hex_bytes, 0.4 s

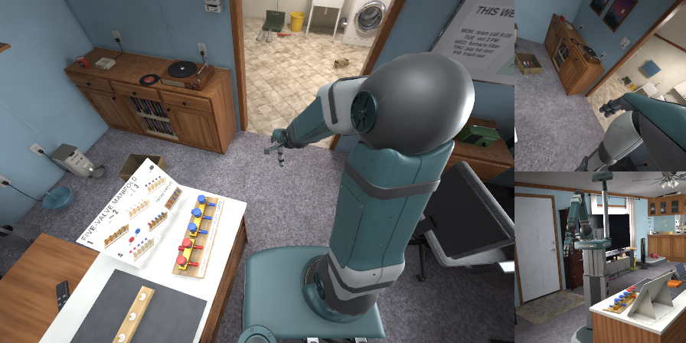R 80 620 508, 0 100 0, -17 0 99, 96, tips 15 -12 123, 24 106 124, 6 106 125. Base. Head 0 56. Camera 1864, 0 83 56, 100 0 0

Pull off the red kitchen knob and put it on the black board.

806802800800800800000800800800800800800800800800800800ADF800800
